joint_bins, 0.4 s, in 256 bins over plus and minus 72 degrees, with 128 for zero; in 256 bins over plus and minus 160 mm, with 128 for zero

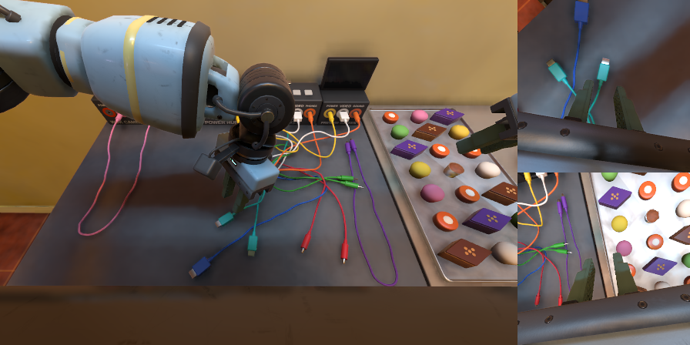R joints 151 80 -102 133 92 -89 53, 416 -346 183, 34 1 -94, 1 -100 0, 27. L joints 132 12 -106 105 -69 91 34, 382 50 67, -19 27 -94, 81 59 0, 30. Torso joints 388. Base. Head 0 55. Camera 193 0 430, 57 0 -82, 0 -100 0

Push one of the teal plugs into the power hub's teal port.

128 128 128 128 128 128 128 62 126 129 126 130 126 126 128 70 128 128 128 128 128 128
